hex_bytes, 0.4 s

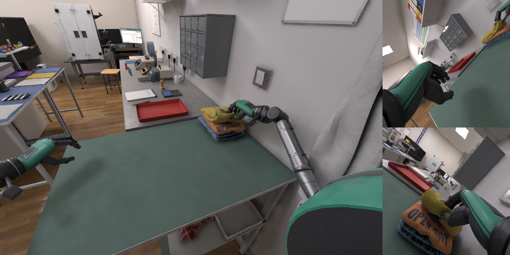R 202 372 637, -29 82 49, -42 -57 70, 3, tips 18 42 122, 22 61 126, 4 60 126, -13 52 121, -28 53 109. L -425 411 414, 29 71 64, -29 71 -64, 30, tips 15 -24 124, 21 -69 126, 4 -69 126, -13 -70 121, -28 -71 109. Base. Head -28 32. Camera 1392, 1 57 82, 100 -3 0

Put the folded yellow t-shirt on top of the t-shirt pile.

81675787D66C80B7D3FE5800800800800800800800800800800800800800800800800800800800800800B01800800800800800800800800800800800800800800800800800800800800
